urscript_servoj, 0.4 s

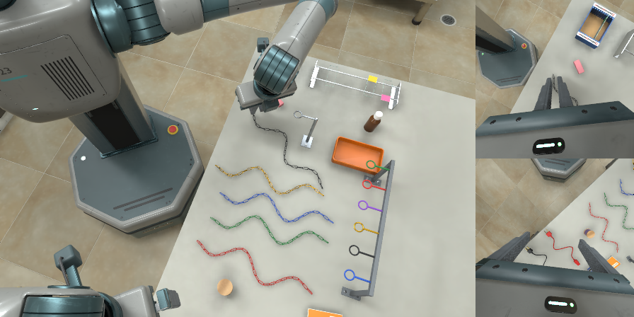R joints 103 4 -87 72 -79 98 -111, 640 63 177, 0 0 -100, 0 100 0, 128. L joints -54 86 61 141 106 -108 49, 251 449 57, -30 2 -95, 3 100 1, 15. Torso joints 508. Camera 678 240 797, -38 13 -92, 35 94 -1
servoj([1.8042, 0.0714, -1.5143, 1.2543, -1.3715, 1.7106, -1.9368]) # right
rq_move(0) # right
servoj([-0.9462, 1.4965, 1.0620, 2.4672, 1.8524, -1.8877, 0.8552]) # left
rq_move(226) # left
set_torso([0.508])

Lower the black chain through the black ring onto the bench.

servoj([1.8045, 0.0715, -1.5140, 1.2554, -1.3712, 1.7106, -1.9360]) # right
servoj([-0.9694, 1.5187, 1.0280, 2.4500, 1.8551, -1.8713, 0.8472]) # left
